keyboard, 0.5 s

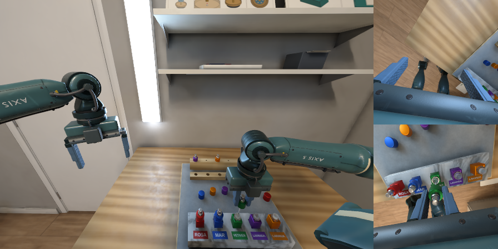R 174 380 265, 0 100 0, 100 0 -1, 27. L -246 242 304, 0 100 0, 91 0 41, 110. Base. Camera 547, 0 40 92, 100 0 0

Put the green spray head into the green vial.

R> a1 f44 s1 x6
